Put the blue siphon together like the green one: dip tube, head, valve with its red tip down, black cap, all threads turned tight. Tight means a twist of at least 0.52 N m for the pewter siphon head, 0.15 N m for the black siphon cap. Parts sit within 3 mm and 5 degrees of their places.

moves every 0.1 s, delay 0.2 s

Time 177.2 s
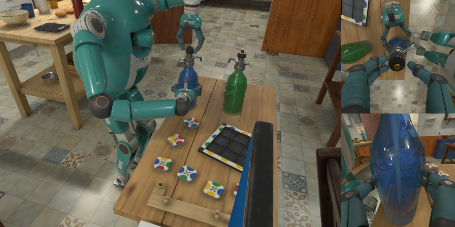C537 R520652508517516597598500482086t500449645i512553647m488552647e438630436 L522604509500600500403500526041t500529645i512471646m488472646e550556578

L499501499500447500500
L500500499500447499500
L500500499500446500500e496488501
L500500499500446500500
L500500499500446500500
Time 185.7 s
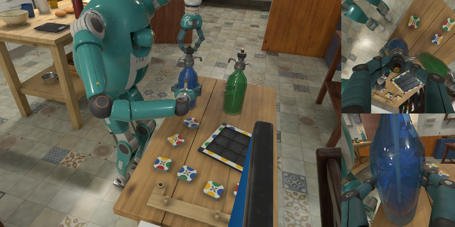C537 R520652508517516597598500482086t500449645i512553647m488552647e438630436 L523604508500600499597500523030t500523645i512477647m488475647e541533580

L501501499500540500500t500485495i500512496m500513497
L501500499500549500500t500484494i500512496m500513496e505509499
L500500499500552500500t500483494i500513496m500514496
L499500499500553500500t500482493i500514495m500515495
L499500499500554500500
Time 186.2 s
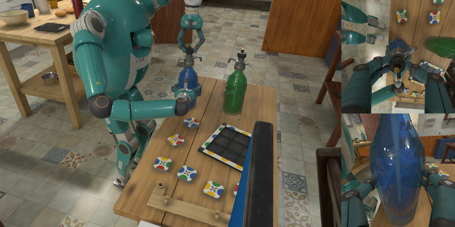C537 R520652508517516597598500482086t500449645i512553647m488552647e438630436 L523604508500600499594500465027t500522644i512479646m488477646e543537580

L499500499500554500500t500480492i500515495m500516495
L498499500500553500500t500477490i500517494m500517494
L498499500500553501500t500476489i500518493m500519493e504509500
L498500500500554501500
L498500500499554500500
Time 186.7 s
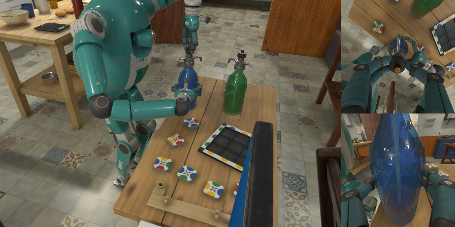C537 R520652508518516597598500482086t500449645i512553647m488552647e438630436 L523604508500600500520500402026t500522645i512480646m488478646e547545579

L498500501499553500500i500518494
L499499501500554500500
L499499501500554500500e503508499
L499500501500553500500
L499499502500553501500
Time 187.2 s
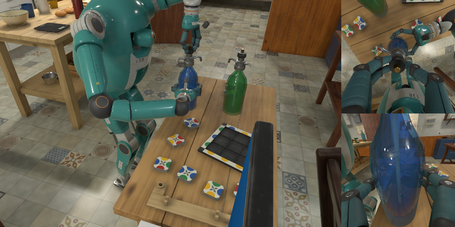C537 R520651508518516597598500482086t500449645i512553647m488552647e438630436 L522604508500600500427500432026t500521644i512479646m488478646e549551578

L500499502500554501500
L500500501500554500500e502508500
L500500501500553500500
L500500501500553501500
L501499501500553501500
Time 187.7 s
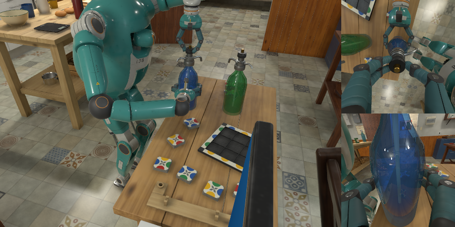C537 R520651508518516597598500482086t500449645i512553647m488552647e438631435 L522604508501600500404501526026t500521644i512479646m488478646e550556577

L501499501500554500500e501506499
L501499501501553500500
L501499501501544500500
L501499500500534500500t500482493i500514496m500514496
L501499501500520500500t500494498i500505499m500505499
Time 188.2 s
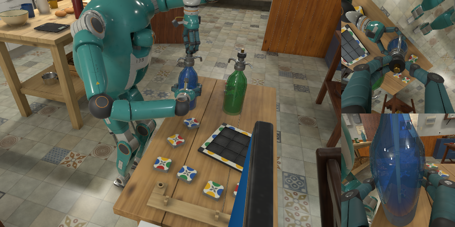C537 R520651508517516597598500482086t500449645i512553647m488552647e438630436 L522604508500600499471501596026t500521644i512479646m488478646e551561576

L501499501501508500500t500501500i500499500m500499500
Lt500502500i500498500m500498500
L500500500t500503500i500497500m500497500
Lt500503500i500497500m500497500
hold
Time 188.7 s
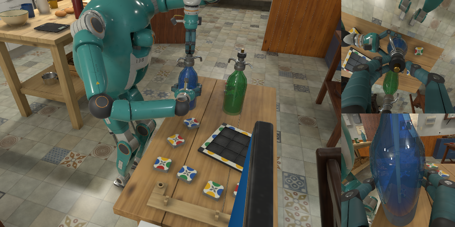C537 R520651508517516597598500482086t500449645i512553647m488552647e438630436 L522604509500600500505500600030t500523645i512477646m488476646e551562576

hold
L500500500500486500500
L500500500500471500500
L499500500499459500500
L499500500499451500500e499490503
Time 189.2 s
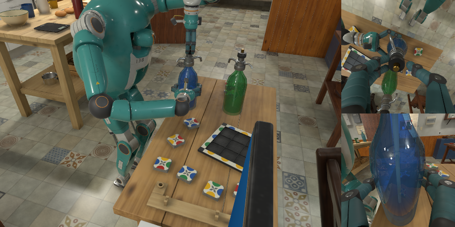C537 R520652508517516597598500482086t500449645i512553647m488552647e438630436 L522604509500600500496500600036t500526645i512474647m488473646e551562576

L500500500500448500500t500501500i500499500
L500500499500447500500t500502500i500498500
L499500499500446500500
L499500499500446500500m500499500
L500500500500447500500t500501501i500499500
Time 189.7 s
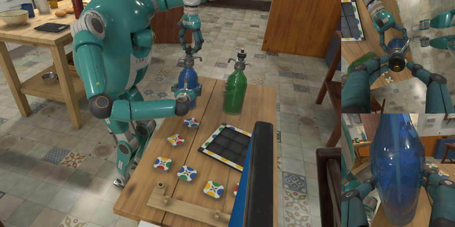C537 R520652508517516597598500482086t500449645i512553647m488552647e438631436 L522604508500600500419500559037t500527645i512473647m488473646e551558577

L500500500500447500500t500501501e497488503
L500500499500446500500
L500499499500446500500t500501500
L501501500500447500500
L501500499500446499500
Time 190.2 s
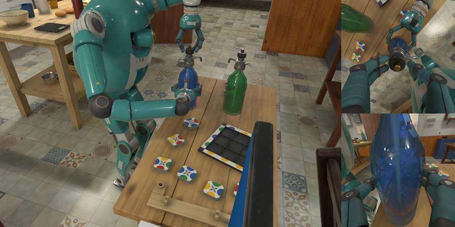C537 R520652508517516597598500482086t500449645i512553647m488552647e438630436 L522604508500600500408500461040t500529646i512472647m488472646e549552578

L500500499500446500500
L500500500500447500500e496487503
L501500500500447500500
L501500500500446500500
L501500500500446500500
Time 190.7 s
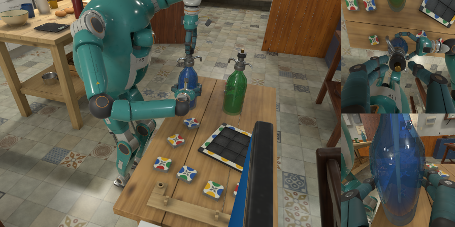C537 R520652508517516597598500482086t500449645i512553647m488552647e438630436 L522604508500600500484500401041t500530646i512472647m488472646e548547578

L501500501501447500500
L501500501501447500500e493486500
L501500500500446499500
L500499500500446499500
L500500501500448500500t500496500i500504500m500504500
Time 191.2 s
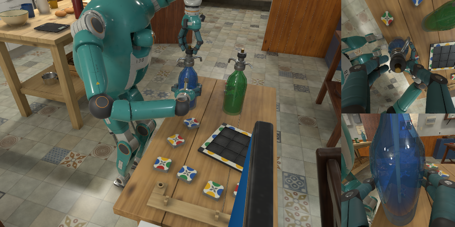C537 R520652508517516597598500482086t500449645i512553647m488552647e438630436 L522604508500600500576500435041t500530646i512472647m488472646e545540579

L500500501500456500500t500495500i500505500m500505500
L500500501500466500500t500495500i500505500
L500500501500480500500t500495500i500505500m500505500
L501500500500492500500t500495500i500505500m500505500
L501500500500499500500t500499500i500505500m500500499
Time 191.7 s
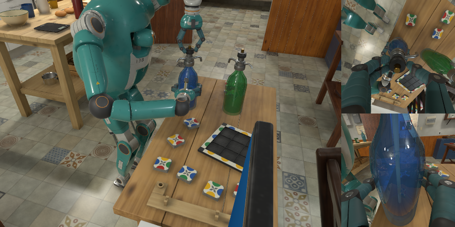C537 R520652508517516597598500482086t500449645i512553647m488552647e438630436 L522604508500600500599500516033t500526646i512476647m488476647e542534580

L500500500500504500500t500495499i500504499m500504499
L501501499500516500500t500485494i500511496m500513496
L501501499500529500500t500480492i500515494m500516495
L500500499500541500500i500514495e505509499
L500500499500551500500t500481493i500515495m500516495
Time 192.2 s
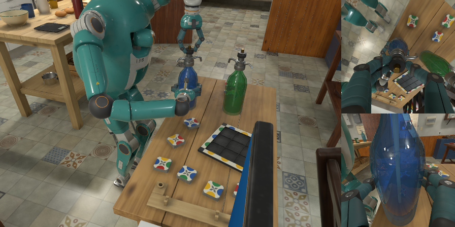C537 R520652508517516597598500482086t500449645i512553647m488552647e438630436 L522604508500600500599500512028t500523646i512479647m488477646e542535580

L499500499500555500500t500480492m500516495
L499500499500556501500t500478491i500517494m500518494e505511498
L498500499500556501500t500475489i500519493m500520493
L498500499500556500500
L498500500500556500500
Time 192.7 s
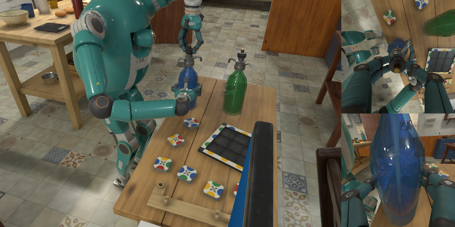C537 R520652508518516597598500482086t500449645i512553647m488552647e438630436 L523604508500600500569500428026t500522645i512479646m488478646e545541579

L498500500500555500500
L498500501500555500500e504510499
L498500501500556501500
L498500501500556501500
L498500501500556500500e503509499
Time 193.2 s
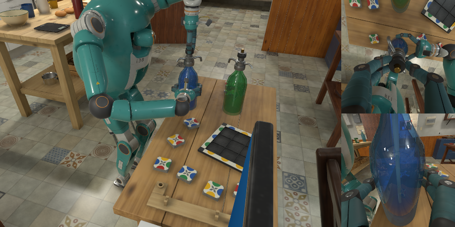C537 R520651508518516597598500482086t500449645i512553647m488552647e438630436 L522604507500600500472500404026t500522645i512480646m488478646e548548578

L499500502500556500500
L499500502500555500500
L499500502500555500500
Rt500529497i500477498m500476498 L500500501500555500500e502508499
L500500501500555500500
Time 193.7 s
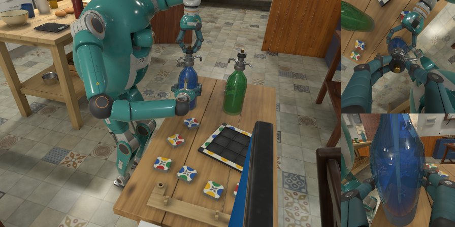C537 R520651508518516597598500482086t500449645i512553647m488552647e438631435 L522604508500600500403500478026t500522645i512480646m488478646e550554577

L500500501500556501500
L501500501500556500500
L501500501500553500500e501506499
L501499501501546500500
L501499501501536500500
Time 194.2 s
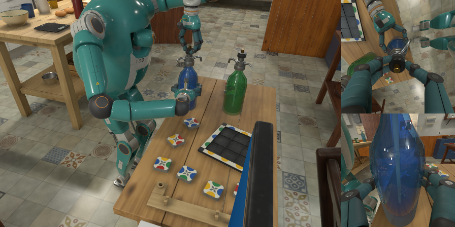C537 R520651508518516597598500482086t500449645i512553646m488552646e438630435 L522605508500600499433501574026t500522645i512479646m488478646e551560576

L500500501500520500500
L500499501500507500500
hold
hold
Rt500522499i500483500m500482500 Lt500481492i500515494m500515495
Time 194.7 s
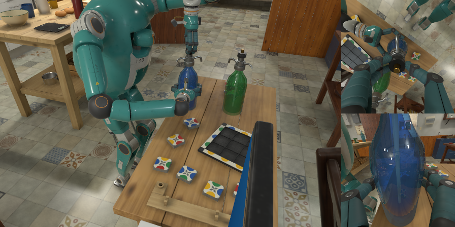C537 R520651508518516597598500481086t500449645i512553646m488552646e438630435 L522605508500600499479501598025t500521645i512479646m488478646e551561576

R500500501500499499500t500507500i500494500m500494500 Lt500493498i500505499m500505499
Rt500499500i500501500m500501500 Lt500501500i500499500m500499500
Rt500498500i500502500m500502500 Lt500502500i500498500m500498500
Rt500497500i500503500m500503500 Lt500503500i500498500m500497500
Rt500496500i500504500m500504500 Lt500504500i500497500m500496500
Rt500488500i500511500m500511500 L500495500t500508500i500493499m500493499
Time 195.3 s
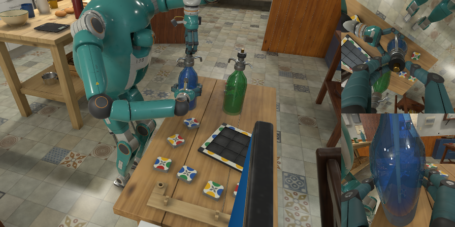C537 R520652508518516597598499482091t500447645i512555646m488554646e438631435 L522604508500600500479500598031t500523645i512476647m488476647e551561576

R500500499t500487500 L500489500i500493499m500493499
R499499494i500507500 L500480500m500496500e496479504
R498498487500500501500m500503500 L499473500i500499500m500499500e493471503
R496496477t500499500 L497472501
R495495468e493489490 L495477501m500501500
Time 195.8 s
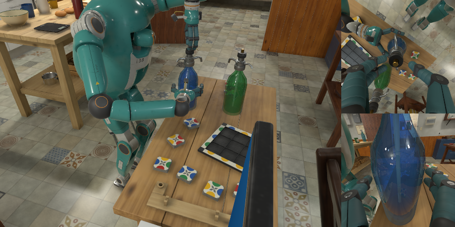C537 R520651506518516597598500482116t500433645i512566646m488565646e438630435 L522598509500600499480501598046t500531645i512468646m488468646e550557576

R494494463e493488489 L499481500e494484501
R494493463e493489490 L504485499e494482504
R492492469e492490491 L504492500e496488503
R491490477
R491490483500499500500 L500500500
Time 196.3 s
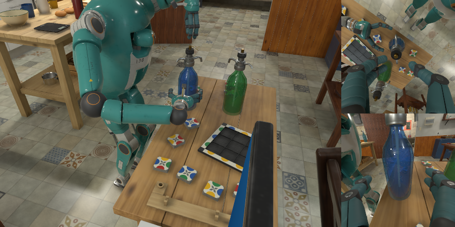C537 R517648488518516597598500482117t500433645i512566646m488566646e434625430 L522587509500600500480500598046t500532645i512469646m488469646e547546577

R492491487
R495494492
hold
hold
hold
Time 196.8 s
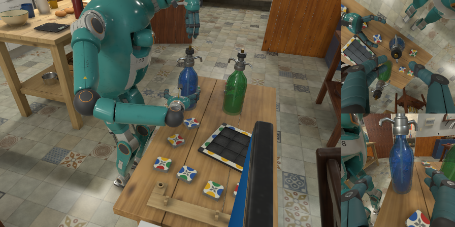C537 R512644481517516597599500483117t500433645i512566646m488566646e430621427 L522586509500600500480500598046t500532645i512469646m488469646e547545578

hold
hold
hold
hold
hold
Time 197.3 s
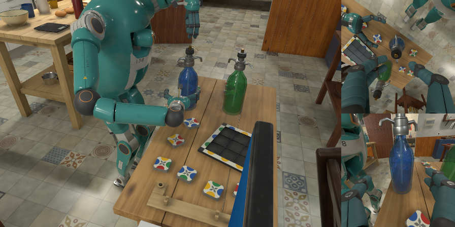C537 R513644481517516597599500483117t500433645i512566646m488566646e430621427 L522586509500600500480500598046t500532645i512469646m488469646e547545578

hold
hold
hold
hold
hold
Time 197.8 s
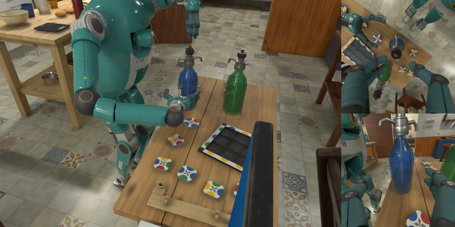C537 R513644481517516597599500483117t500433645i512566646m488566646e430621427 L522586509500600500480500598046t500532645i512469646m488469646e547545578

done
